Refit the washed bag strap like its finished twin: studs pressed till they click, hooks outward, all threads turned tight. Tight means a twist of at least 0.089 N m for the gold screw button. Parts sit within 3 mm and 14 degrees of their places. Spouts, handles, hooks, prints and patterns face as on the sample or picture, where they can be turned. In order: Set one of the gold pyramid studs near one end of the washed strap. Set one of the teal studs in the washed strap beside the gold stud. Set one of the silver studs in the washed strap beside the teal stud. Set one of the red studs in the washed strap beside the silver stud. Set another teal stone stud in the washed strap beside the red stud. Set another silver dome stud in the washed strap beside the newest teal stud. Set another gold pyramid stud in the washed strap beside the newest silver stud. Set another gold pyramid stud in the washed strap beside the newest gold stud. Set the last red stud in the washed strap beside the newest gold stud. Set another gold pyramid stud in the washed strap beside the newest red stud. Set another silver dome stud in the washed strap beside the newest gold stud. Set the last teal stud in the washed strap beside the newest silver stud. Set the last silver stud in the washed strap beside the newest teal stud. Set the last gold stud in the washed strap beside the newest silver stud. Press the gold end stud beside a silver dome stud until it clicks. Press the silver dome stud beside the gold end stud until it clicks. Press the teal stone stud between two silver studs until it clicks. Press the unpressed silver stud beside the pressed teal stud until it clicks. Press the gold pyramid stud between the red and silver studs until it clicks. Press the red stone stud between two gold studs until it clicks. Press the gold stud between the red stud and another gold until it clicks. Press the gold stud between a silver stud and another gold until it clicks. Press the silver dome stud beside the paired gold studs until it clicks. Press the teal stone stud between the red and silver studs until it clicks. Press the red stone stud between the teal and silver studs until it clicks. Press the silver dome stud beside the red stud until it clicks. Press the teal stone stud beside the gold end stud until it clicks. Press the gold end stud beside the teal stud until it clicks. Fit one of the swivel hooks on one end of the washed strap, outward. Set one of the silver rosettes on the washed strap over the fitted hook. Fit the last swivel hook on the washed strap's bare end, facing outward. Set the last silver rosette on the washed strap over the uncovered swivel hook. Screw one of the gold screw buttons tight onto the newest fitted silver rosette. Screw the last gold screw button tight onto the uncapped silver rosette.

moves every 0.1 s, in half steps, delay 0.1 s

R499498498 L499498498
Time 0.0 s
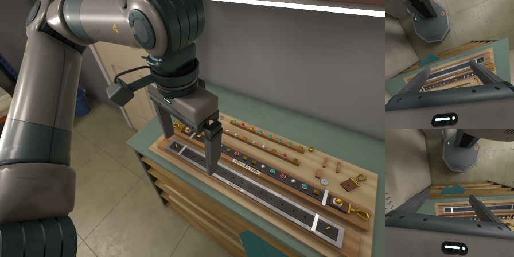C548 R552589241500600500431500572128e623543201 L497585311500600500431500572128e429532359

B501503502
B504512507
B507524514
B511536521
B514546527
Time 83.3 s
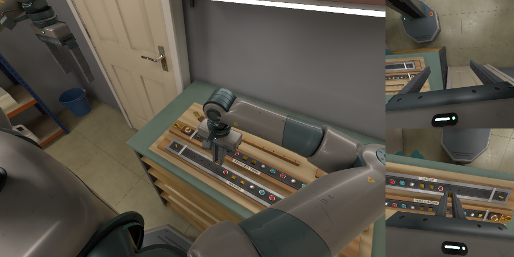C548 R516647340500600500418500557013e586587293 L395584399500600500414500551128e319551388

hold
hold
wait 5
R502500496
hold
hold
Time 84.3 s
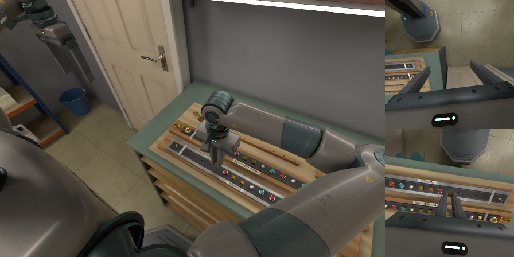C548 R516647340500600500418500557013e586587293 L395584399500600500414500551128e319551388

hold
hold
R501512497
R501524497
R501532497
R501530497
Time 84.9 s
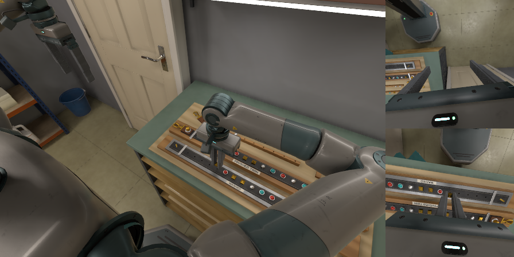C548 R516650340500600500418500557013e586588292 L395584399500600500414500551128e319551388

R501524497503500501500
R501516497
R499514498
R499514498
R499514498
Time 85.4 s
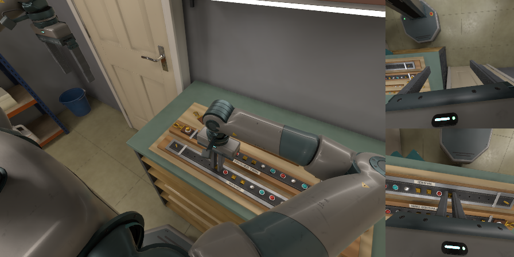C548 R516655340500600501418500557013e586592291 L395584399500600500414500551128e319551388

R501512497
hold
hold
hold
R501500497500500500510
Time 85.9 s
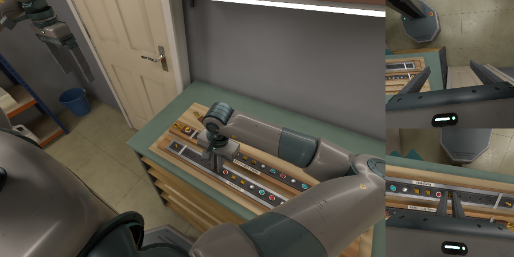C548 R516656340500600501418500557013e586593291 L395584399500600500414500551128e319551388

R501500497500500500508
hold
hold
R499492498
R499478498e501480506
R508464509500500500504
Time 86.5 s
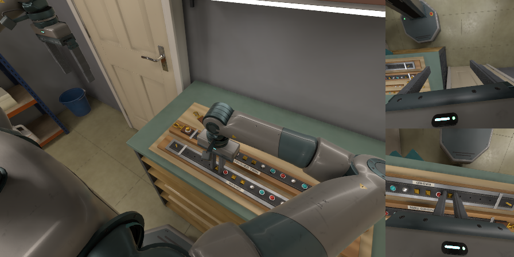C548 R516656340500600501418500557021e586592291 L395584399500600500414500551128e319551388

R519456528
R536462556
R550474584
R562486605
R569492615
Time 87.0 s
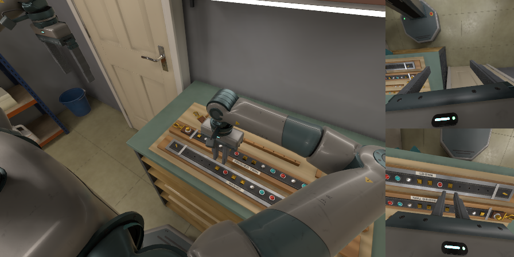C548 R522649350500600500418500557025e585587294 L395584399500600500414500551128e319551388

R570496614
R569498612
R564502604
R557506592
R545512571
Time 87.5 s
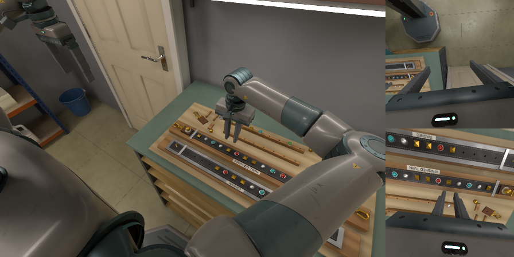C548 R534649371499600499418500557025e582586301 L395584399500600500414500551128e319551388

R530516547
R518518526
R509516511
hold
hold
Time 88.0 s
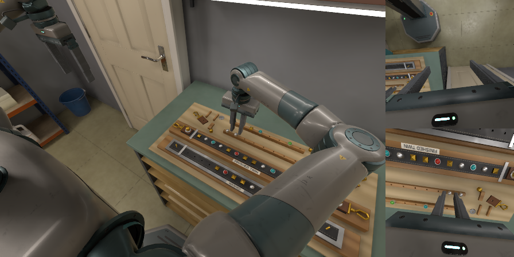C548 R540652381500600500418500557025e579586305 L395584399500600500414500551128e319551387

hold
R501500497
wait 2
R501512497
R501522497
R501528497
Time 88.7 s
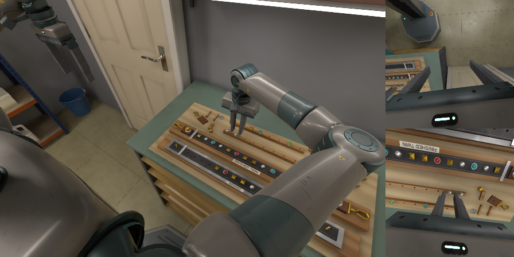C548 R540653382500600500418500557025e579588305 L395584399500600500414500551128e319551387

R501526497
R501518497
R501512497
hold
hold
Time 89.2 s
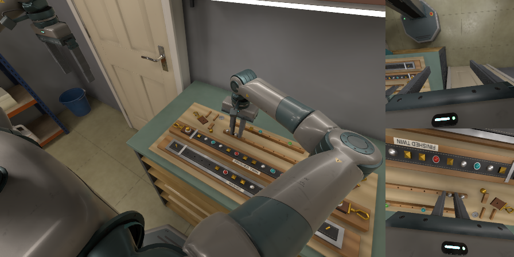C548 R540658381500600500418500557025e578590305 L395584399500600500414500551128e319551387

hold
R501498497500500500475
hold
hold
hold
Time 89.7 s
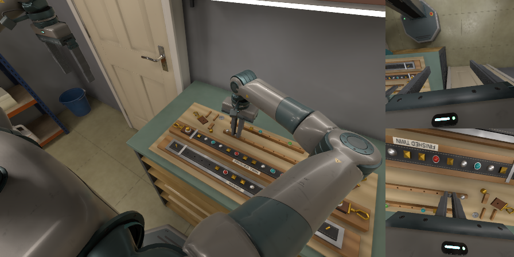C548 R540658381500600500418500557013e578590305 L395584399500600500414500551128e319551387

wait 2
R501490497
R501480497
R497464495
R493450488
R477442469
R459444447
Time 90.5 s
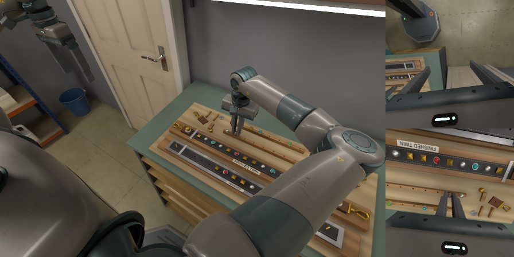C548 R539653381500600501418500557013e579586305 L395584399500600500414500551128e319551387

R440460426
R428476415
R424492408
R420498405
R419500404
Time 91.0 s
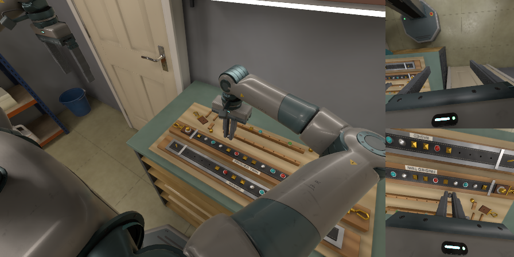C548 R529646368501600501418500557013e582585301 L395584399500600500414500551128e319551387

R422500404e501504497
R430500414
R439500425
R453500440
R464502456
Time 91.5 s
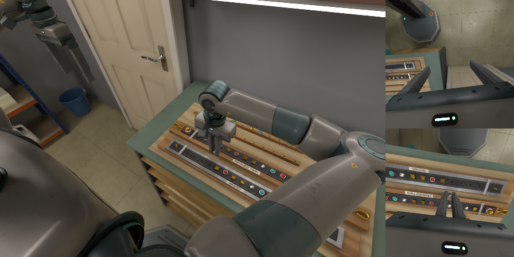C548 R513646349501600501418500557013e582586301 L395584399500600500414500551128e319551388

R479504473
R489504486
R496504493
hold
hold
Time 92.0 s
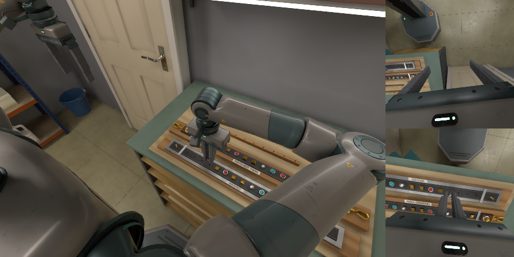C548 R509647345500600500418500557013e581587301 L395584399500600500414500551128e319551388

hold
hold
R502512499
R502524499
R502532499
R502528499
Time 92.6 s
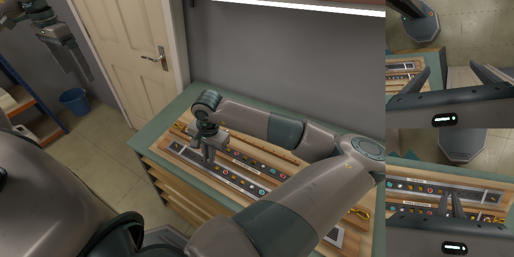C548 R509651345500600500418500557013e581590301 L395584399500600500414500551128e319551388

R501522497
R500518496500498500500
R501516497
R501514497
R501512497
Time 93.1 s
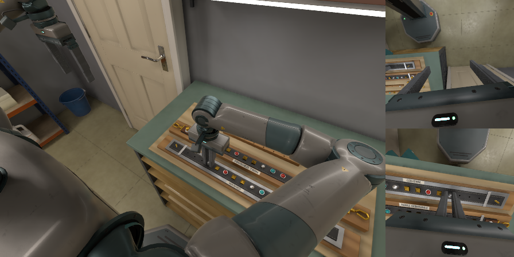C548 R509655345500600500417500556013e581592300 L395584399500600500414500551128e319551388

R501510497
hold
hold
hold
hold
R501500497500500500510
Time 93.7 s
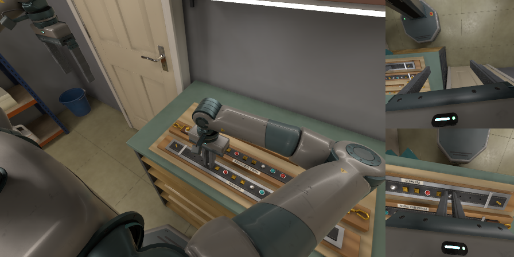C548 R509656345500600500417500556013e581593300 L395584399500600500414500551128e319551388

R501500497500500500508
hold
hold
R501496497
R501486497
R504472500
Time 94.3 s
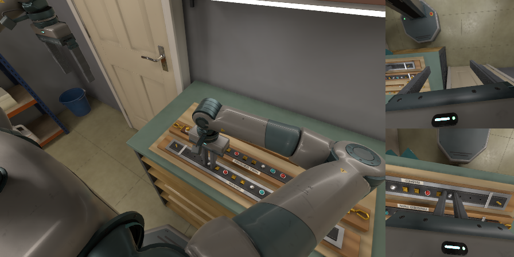C548 R509656345500600500417500556021e581593300 L395584399500600500414500551128e319551388

R521460511
R540456525500500500504
R571464544
R592478557
R608488568
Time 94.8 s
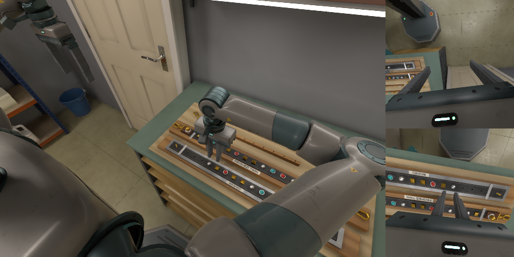C548 R516649350500600500417500556025e583588299 L395584399500600500414500551128e319551388

R612496571
R615498571
R615498571
R616498573
R616498573
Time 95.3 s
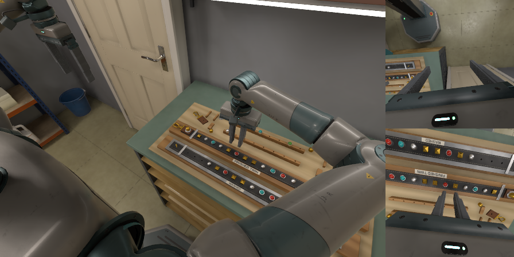C548 R541649366499600499417500556025e586585294 L395584399500600500414500551128e319551388

R613498572
R608500568
R595504562
R579508551
R556514536
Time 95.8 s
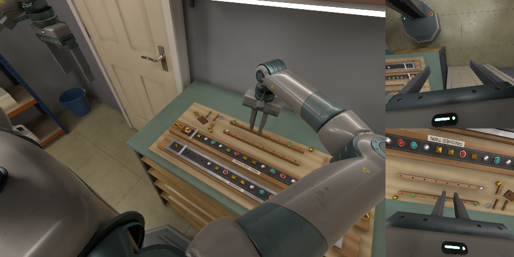C548 R562649380499600499417500556025e584584298 L395584399500600500414500551128e319551388

R537518522
R519518512
R509512504
R504506500
hold
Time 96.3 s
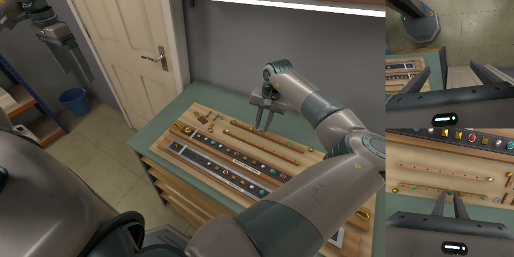C548 R566652383500600500417500556025e583585300 L395584399500600500414500551128e319551387

hold
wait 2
R501512497
R501522497
R501528497
R499524498
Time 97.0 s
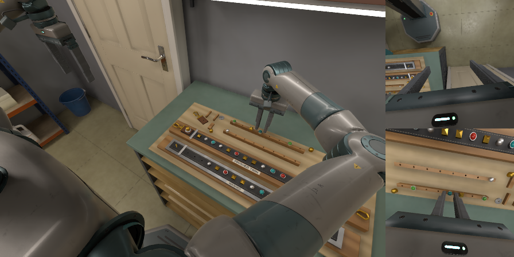C548 R567654383500600500417500556025e583586300 L395584399500600500414500551128e319551387

R499518498
R500512496
R501506497
hold
R501500497
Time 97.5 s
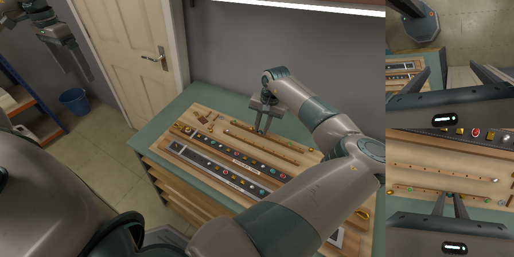C548 R566658383500600500417500556025e582588299 L395584399500600500414500551128e319551387

R501500497500502500475
hold
R501498497
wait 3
R499490498
R498480497
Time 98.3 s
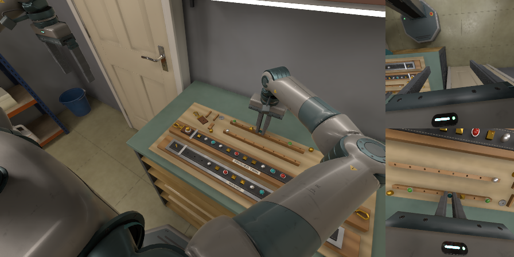C548 R567658383500600500418500557014e582588300 L395584399500600500414500551128e319551387

R497464495
R490450492
R468442482
R442442469
R414458453
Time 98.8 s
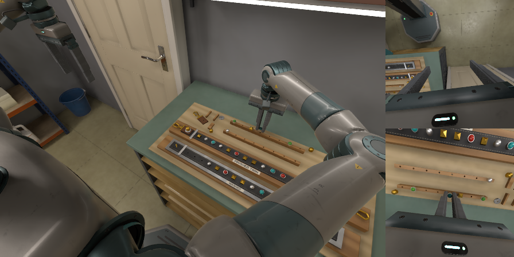C548 R565651383500600500418500557014e583585299 L395584399500600500414500551128e319551387

R395476444
R385490436e503500493
R381498433
R379500434
R378500435
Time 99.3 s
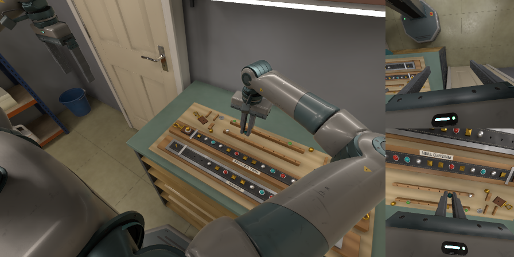C548 R545646372501600500418501557015e584583297 L395584399500600500414500551128e319551387

R378500435
R379500434
R382500435
R386500438
R397500445
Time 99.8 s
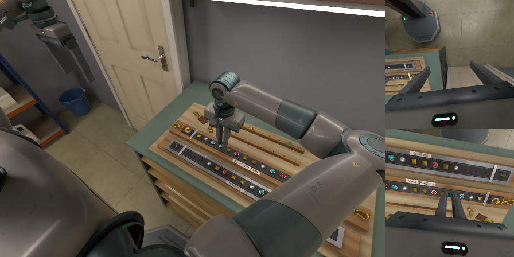C548 R521646359501600500418500557015e582585301 L395584399500600500414500551128e319551387

R413500452
R434500463
R453502472
R474504483
R488504491
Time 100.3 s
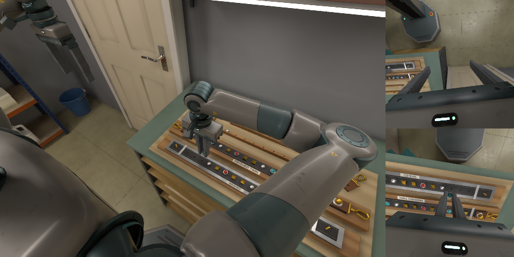C548 R504646351500600500418500557015e576588308 L395584399500600500414500551128e319551388

hold
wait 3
R501500497
hold
hold
R501512497
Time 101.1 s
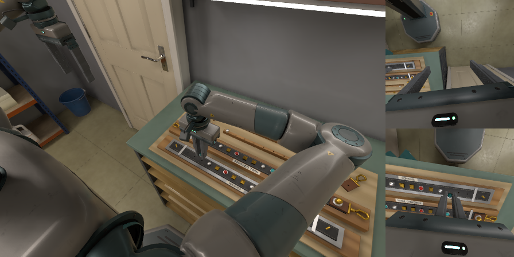C548 R502647350500600500418500557015e576588309 L395584399500600500414500551128e319551388

R500524496
R500532496
R501528497
R501522497503498501500
R501518497
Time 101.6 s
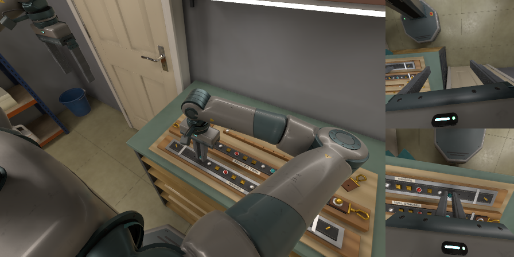C548 R502653350500600500418500557015e576592308 L395584399500600500414500551128e319551388

R501516497
R501514497500500500500
R501512497
R501510497
R501508497
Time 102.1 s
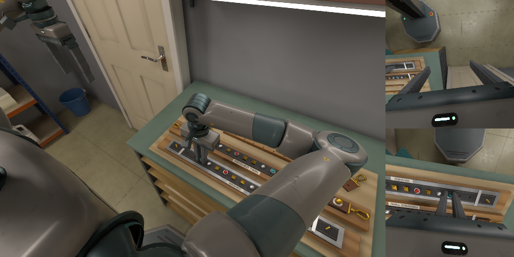C548 R502656350500600500418500557015e576594308 L395584399500600500414500551128e319551388

hold
hold
hold
hold
R501502497500500500510
R501502497500500500508
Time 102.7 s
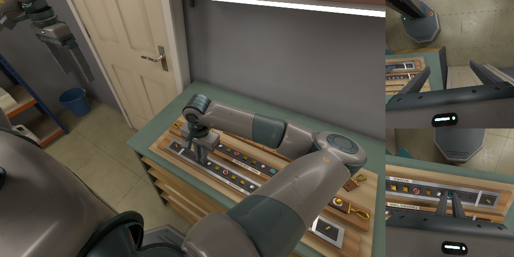C548 R502656350500600500418500557015e576594308 L395584399500600500414500551128e319551388

hold
hold
R501490497
R501476497
R507462508
R523456526
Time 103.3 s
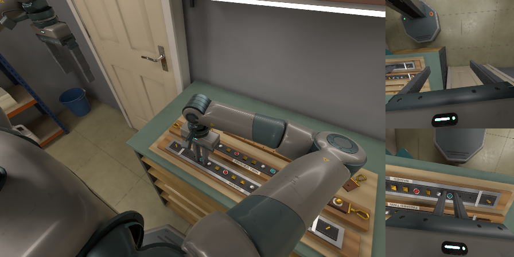C548 R502655350500600500418500557023e576593308 L395584399500600500414500551128e319551388

R542460552500500500503
R564472576
R577484594
R585494603
R586498602
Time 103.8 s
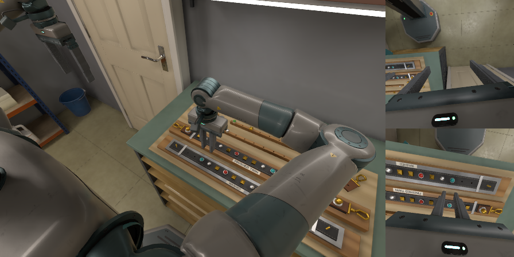C548 R512649363500600500418500557026e577587308 L395584399500600500414500551128e319551388

R585500600
R579500593
R568504583
R552510564
R537518543
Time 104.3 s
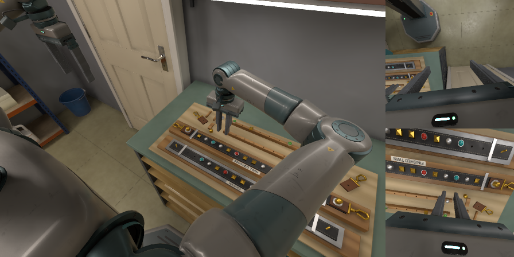C548 R528649383499600499418500557026e574586312 L395584399500600500414500551128e319551387

R523520523
R511516510
R504508502
hold
R501500497
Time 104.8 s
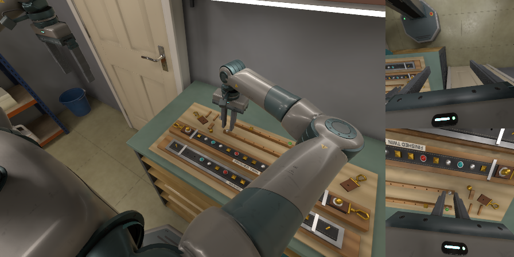C548 R532652387500600500418500557026e573587313 L395584399500600500414500551128e319551387

R501500497
hold
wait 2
R501510497
R501522497
R501528497
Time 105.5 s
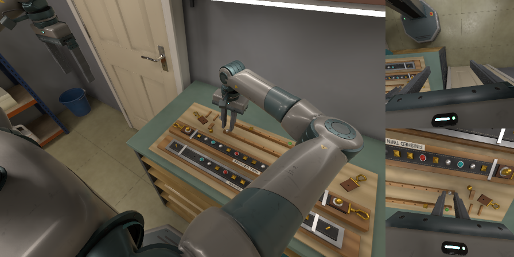C548 R532653387500600500418500557026e573587313 L395584399500600500414500551128e319551387

R501526497
R501518497
R501512497
hold
hold
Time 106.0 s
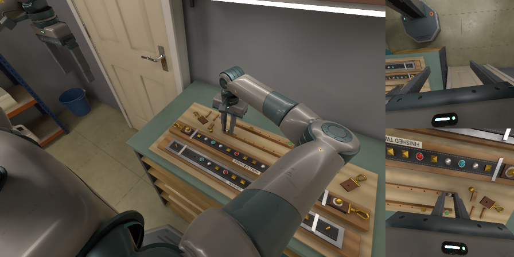C548 R532658387500600500418500557026e573590313 L395584399500600500414500551128e319551387

hold
R501498497501500502475
hold
hold
R501498497500500500500
hold
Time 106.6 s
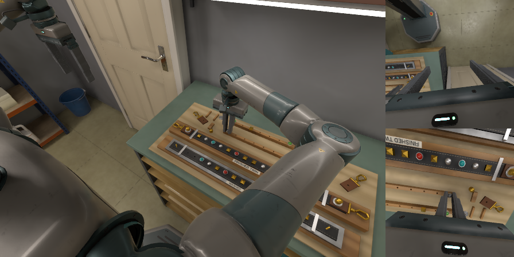C548 R532658387499600500418499557013e573590312 L395584399500600500414500551128e319551387

hold
R499490498
R499480498
R497462495
R491448489
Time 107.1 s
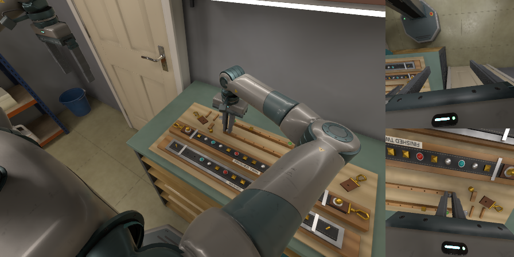C548 R531656387500600500418500557013e573589313 L395584399500600500414500551128e319551387

R474442471
R452444454
R429460435
R417476424
R409492417e500504500
